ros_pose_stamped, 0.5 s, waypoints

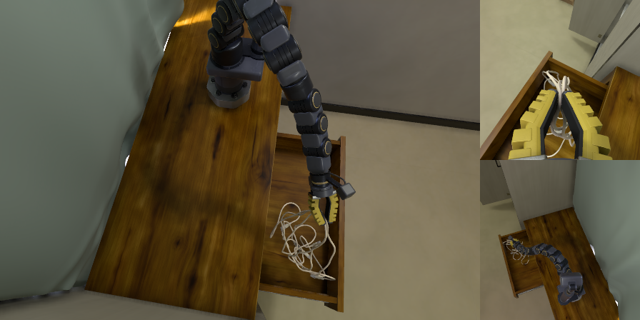R 476 321 972, 73 30 -61, 40 -92 3, 2. Camera 619 140 1622, -37 -6 -93, -15 99 0
pose: {position: {x: 0.4761, y: 0.3214, z: 0.9721}, orientation: {x: -0.877, y: -0.188, z: -0.435, w: 0.078}}
gripper: {position: 0.0019}

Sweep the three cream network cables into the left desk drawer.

pose: {position: {x: 0.4252, y: 0.3356, z: 0.8602}, orientation: {x: -0.863, y: -0.328, z: -0.369, w: 0.107}}
gripper: {position: 0.0030}
